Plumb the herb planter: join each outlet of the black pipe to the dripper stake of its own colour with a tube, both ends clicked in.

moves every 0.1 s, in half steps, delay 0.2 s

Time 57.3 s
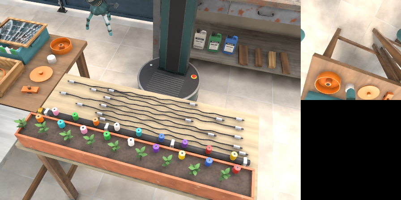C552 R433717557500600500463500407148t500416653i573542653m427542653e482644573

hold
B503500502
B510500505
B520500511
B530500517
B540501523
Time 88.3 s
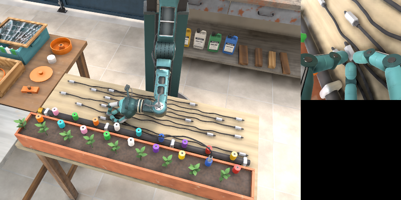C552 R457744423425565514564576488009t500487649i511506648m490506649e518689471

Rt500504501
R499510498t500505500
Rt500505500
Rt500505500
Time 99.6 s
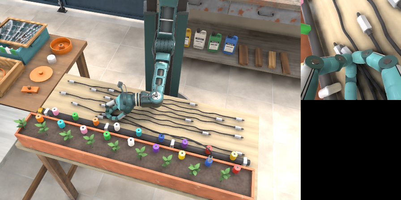C552 R453744424424565497565576503001t500495648i509505650m491505651e518694486

Rt500508496i482490489m518489488
Rt500509495i481489488m519489487
Rt500510494i480488486m520488485
Ri479488485m522488484
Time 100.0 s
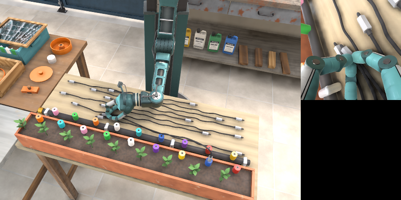C552 R453744424424565497565576503000t500496648i509505651m491505651e518694486

Rt500511493i478487484m523487483
Rt500512493
Rt500512492i476486482m524486481
Rt500513492m525486481
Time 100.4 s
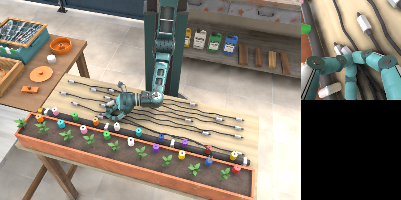C552 R453744424424565497565576503000t500496648i509505651m491505651e518694486

Rt500513491i475485480m526485479
Rt500514491i474485480m527485479
Rt500514490i474485479m526485478
Rt500494505i504502502m497502502
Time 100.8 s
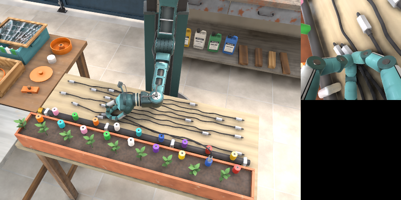C552 R453744424424565497565576503000t500497648i508505650m492505650e518694486

Rt500496505
hold
Rt500501500i499499500m504498499
Rt500504498i496497499m507496497
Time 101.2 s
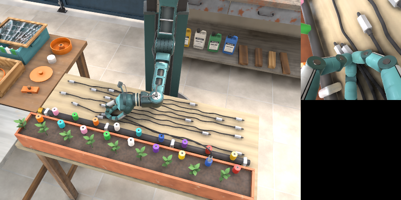C552 R453744424424565497565576503002t500494651i509505650m491505652e518694486

hold
Rt500504498
hold
Ri496497498
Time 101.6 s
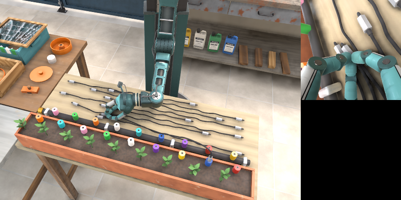C552 R453744424424565497565576503001t500493652i508505651m491505652e518694486

hold
R497506500
R498504501t500499499i499500500m502499498
R501502502t500495500i502501501m499501500
Rt500488501i509505502m492505501
Rt500486501i513507502m488507501
Ri515508502m487507500
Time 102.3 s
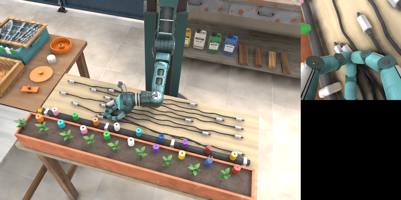C552 R453744424424565497565576503004t500490652i508505651m490506652e518694487

Rt500495500i515508503m489507501
Ri514508503m490505501
R505502504502498499500i513508504
R517490507502492499500i513507504m493504502
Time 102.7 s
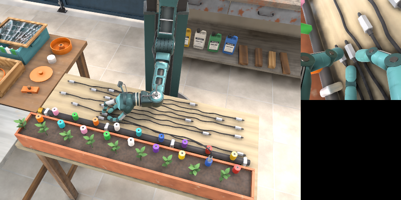C552 R453743424424565496565576502025t500478652i516509650m481511651e518694487

R533478511502488499500i512507504
R538468512501486502500i508505503m500500501
R538464512501486502500i497498500m505497500
R537464510500486500500i492495499
